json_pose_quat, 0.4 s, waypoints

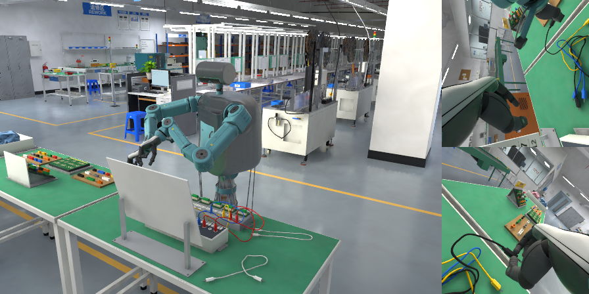R 510 -146 131, 6 -3 -100, 62 -78 6, 1, tips 17 35 106, 18 57 108, 6 44 68. L 502 126 264, 29 50 -82, -87 50 0, 14, tips 15 -26 124, 15 -68 125, 7 -43 74. Base. Camera 866 1758 832, -41 -87 -28, -90 43 1
{"right": {"position": [0.510, -0.146, 0.131], "rotation": [0.025, 0.943, 0.331, 0.024], "gripper": 0.001, "thumb": [0.017, 0.035, 0.106], "index": [0.018, 0.057, 0.108], "middle": [0.006, 0.044, 0.068]}, "left": {"position": [0.502, 0.126, 0.264], "rotation": [0.261, -0.476, 0.826, 0.151], "gripper": 0.014, "thumb": [0.015, -0.026, 0.124], "index": [0.015, -0.068, 0.125], "middle": [0.007, -0.043, 0.074]}, "base": [0.000, 0.000, 0.000]}

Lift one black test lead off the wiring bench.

{"right": {"position": [0.534, -0.142, 0.230], "rotation": [0.058, 0.890, 0.448, 0.055], "gripper": 0.000, "thumb": [0.019, 0.046, 0.100], "index": [0.021, 0.046, 0.102], "middle": [0.006, 0.044, 0.067]}, "left": {"thumb": [0.015, -0.026, 0.125]}}
